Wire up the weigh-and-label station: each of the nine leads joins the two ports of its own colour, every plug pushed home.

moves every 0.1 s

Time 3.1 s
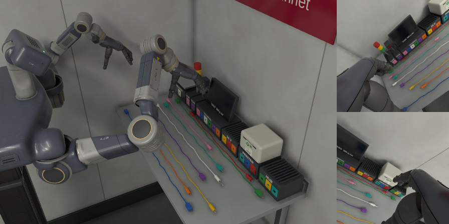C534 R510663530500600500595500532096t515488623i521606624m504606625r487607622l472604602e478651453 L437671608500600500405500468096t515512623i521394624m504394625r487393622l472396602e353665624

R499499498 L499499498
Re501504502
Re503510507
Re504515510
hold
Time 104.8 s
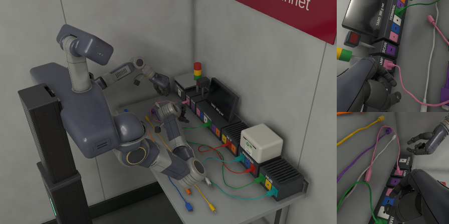C534 R511745599564571529459500591005t515533625i516561625m506544575r490540566l479539560e510728490 L484745660511595529406500535004t515467624i516439625m506456574r490460566l478461560e390713620

hold
R499500501500503500500 L501500499503503501500
R497501503500507500500 L502500500506506502500
R494502504500511500500 L502500501510510503500
R492502506501515500500 L502500502514514504500
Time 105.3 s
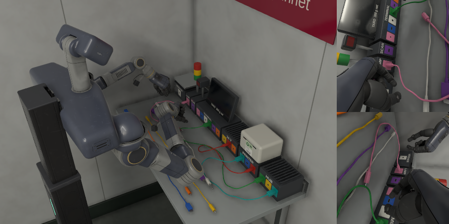C534 R509745601567571522468500595005t515533625i516561625m506544575r490540566l479539560e508728494 L484745660512592536410494543004t515467624i516439625m506456574r490460566l478461560e390712621

R491502509501519500500 L503500502516517505500
R489503510501521500500 L504501503518518506500
R488503511500523499500 L504502504519519506500
R489503511500523499500 L503502504519520506500e501492504
R489503512501523500500 L502501504519519506500e500492504
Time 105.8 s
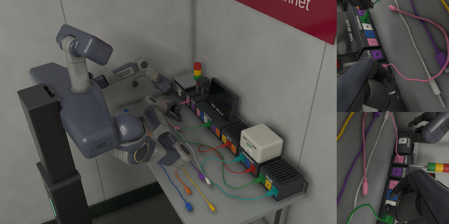C534 R504747606571571495507500600005t515533625i516561625m506544575r490540566l479539560e498724512 L487746664520578560431467565004t515467624i516439625m506456574r490460566l478461560e392709623

R489503511501523500500 L502501504519519505500e500494503
R489503511501523499500 L503501503518519505500
R490503510501522499500 L502501504518519506500
R492502509501519500500 L502501504517517506500
R494502507501516500500 L502501503514515504500
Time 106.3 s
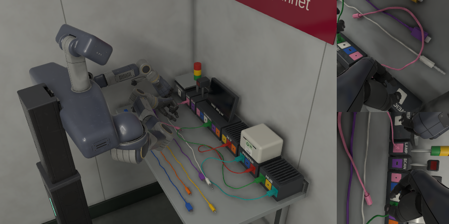C534 R498749611563570467547498588005t515533625i516561625m506544575r490540566l479539560e481713531 L489746667537557574461438568004t515467624i516439625m506456574r490460566l478461560e391706624

R495501504500511500500 L502501501510511503500
R497501501500507500500 L501500501507507502500
R499500500501504500500
L500499499501501500500
hold
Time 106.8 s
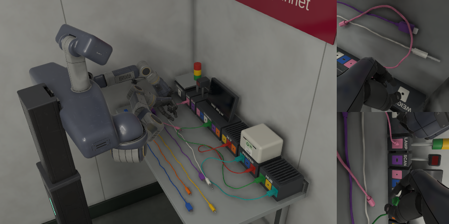C534 R497750613558571460559498581005t515533625i516561625m506544575r490540566l479539560e472707536 L490746668544550575471429565004t515467624i516439625m506456574r490460566l478461560e390706624

hold
R507502492t500497500i499504501
R515506487
R521512483500501500500
R521516482i500501500
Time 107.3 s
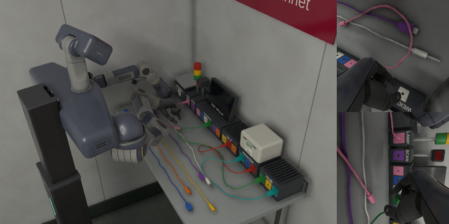C534 R502753609558571460559498581009t515530625i515564626m506544575r490540566l479539560e478712532 L490746668544550575471430565004t515467624i516439625m506456574r490460566l478461560e390706624

R513520488500501500500
R504521495
R499518499
R497516501
R494509504
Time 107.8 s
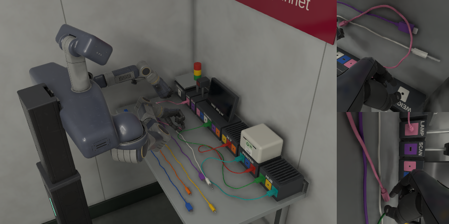C534 R505764606558571459559498580009t515530625i515563626m506544575r490540566l479539560e478716530 L490746669544550575471430565004t515467624i516439625m506456574r490460566l478461560e390706624

R492502505
R490500506
R489500506i500501500
R489500506t502499500
R489500506i500501500
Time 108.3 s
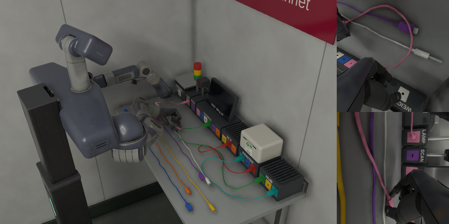C534 R500764610558570459560498580009t514529624i515564626m506544575r490540566l479539560e471711534 L490746668544550575471430565004t515467624i516439625m506456574r490460566l478461560e390706624

R489500506
R489500505t503500500i500501500
R491499503
R493499501
R500500498t503501500
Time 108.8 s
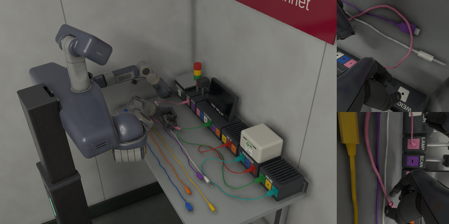C534 R495764614558570459560498580010t514529624i515564626m506544575r490540566l479539560e461705538 L490746668544550575471430565004t515467624i516439625m506456574r490460566l478461560e390706624

R505500495
R507500494i499501500
Rt503500500i499500500
hold
hold
Rt502504500i501495500
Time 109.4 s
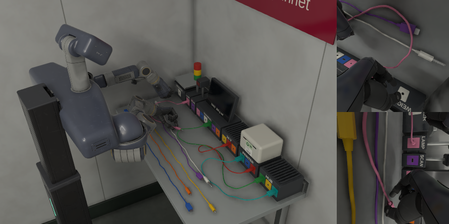C534 R497764613558571459559498580009t514530624i515564626m506544575r490540566l479539560e464707537 L490746668544550575471430565004t515467624i516439625m506456574r490460566l478461560e390706624

Rt501504500
Ri501494500
Rt501504500i501494500
Rt501504500i501494500
Rt500504500i501493499
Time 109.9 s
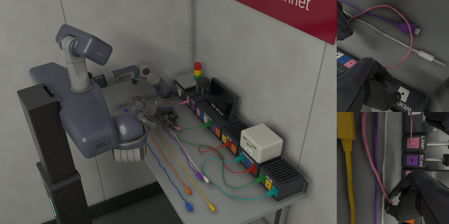C534 R497764613558571459559498580001t515535624i516558627m506544574r490540566l479539560e464707537 L490746668544550575471430565004t515467624i516439625m506456574r490460566l478461560e390706624

Rt500504500i501492499
Rt500504500
Rt500501500i501495499
Rt501504499i501493498m500500498r500500499l500500499
Rt501506498i501492497m501500497r500500497l500500497
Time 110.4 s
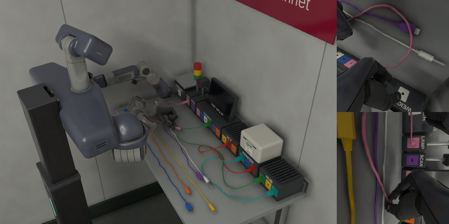C534 R497764613558571459559498580000t514536625i516553626m506544573r490540565l479539559e465707537 L490746668544550575471430565004t515467624i516439625m506456574r490460566l478461560e390706624

hold
Rm500500497r500500497
Ri501494498m500500497r500501498l500500498
hold
R497500499
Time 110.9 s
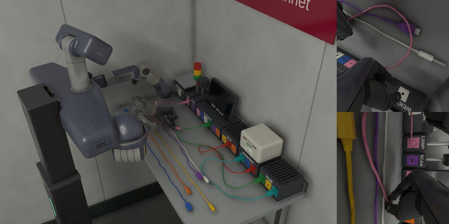C534 R497764613558571459559498580000t514535625i517552626m506544569r490541562l479540556e465707537 L490746668544550575471430565004t515467624i516439625m506456574r490460566l478461560e390706624

R495500501
R495499500t501509498i501494498m500500499r500500499
L499499499
hold
hold
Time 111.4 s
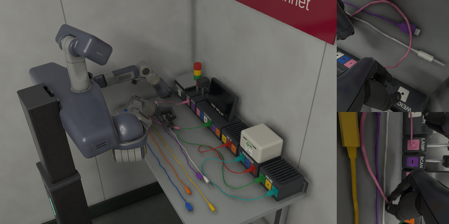C534 R495764614558571459559498580000t514534625i517551625m506544568r490541561l479540555e460704538 L490746668544550575471430565004t515467624i516439625m506456574r490460566l478461560e390706624

R502494497500496500500
R503489497500493500500
R506486497500488500500
R508484500500482500500e541519481
R509483501499478500500
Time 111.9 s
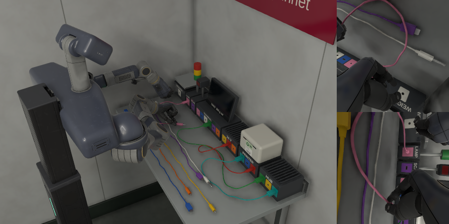C534 R498758615565571473540498592000t514534625i517551625m506544568r490541561l479540555e478714531 L490746668544550575471430565004t515467624i516439625m506456574r490460566l478461560e390706624

R509481502499475500500
R510484503500474500500
R511489505500474500500
R512494507499474500500
R513498508499474500500
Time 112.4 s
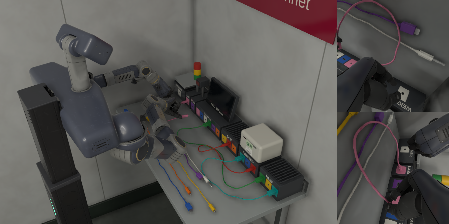C534 R505752619571570506492500600000t514534625i517551625m506544568r490541561l479540555e495721517 L490746668544550575471430565004t515467624i516439625m506456574r490460566l478461560e390706624

R514501509500475501500
R515503509500477501500
R515505508500482500500
R516507507500488500500e513492496
R513506505501493500500
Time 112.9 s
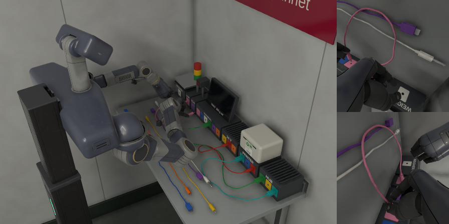C534 R513756625565571528459501591000t514534625i517551625m506544568r490541561l479540555e504720511 L490746668544550575471430565004t515467624i516439625m506456574r490460566l478461560e390706624

hold
R500500499
hold
hold
R500499499500502500500
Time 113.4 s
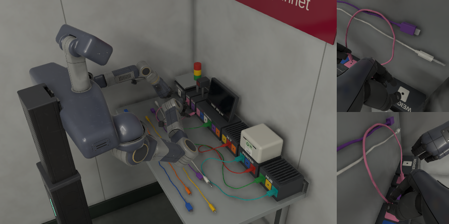C534 R514756625564571529458500591000t514534625i517551625m506544568r490541561l479540555e505720510 L490746668544550575471430565004t515467624i516439625m506456574r490460566l478461560e390706624

R500499499500504500500
R499499500500507499500
R499499501501509499500
R499499501501509499500
R499499500500507499500
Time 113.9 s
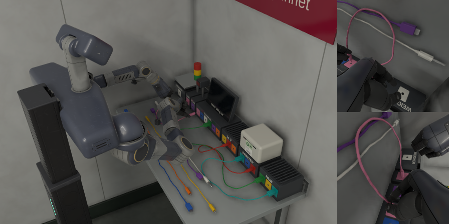C534 R514756626569570521471500596000t514534625i517551625m506544568r490541561l479540555e501720514 L490746668544550575471430565004t515467624i516439625m506456574r490460566l478461560e390706624

R499498499500504499500
hold
hold
R499500499501501500500
R499500499501502500500
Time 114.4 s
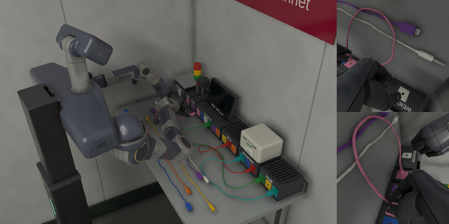C534 R514756626570569519475499597000t514534625i517551625m506544568r490541561l479540555e500720515 L490746668544550575471430565004t515467624i516439625m506456574r490460566l478461560e390706624

R500499500500503500500
R506499502
R511499504
R513499504
R513498502
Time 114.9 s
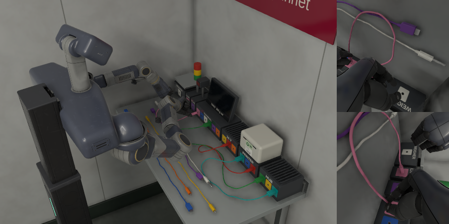C534 R517756628570570517477500597000t515534625i517550625m506544568r490541561l479540555e500718517 L489746668544550575471430565004t515467624i516439625m506456574r490460566l478461560e390706624

R515498501
R517499501
R521499501t500512497i501495498
R524500501
R522501500
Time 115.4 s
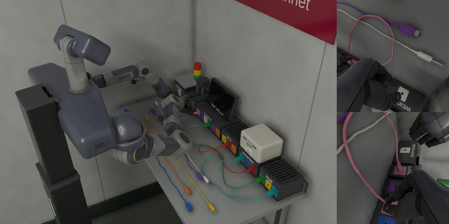C534 R520755630569570518476499597000t518531626i518546624m506544568r490541561l479540555e500716518 L489746668544550575470430565004t515467624i516439625m506456574r490460566l478461560e390706624

R518502498
R507503496
R497503495
R496503496
R497502496
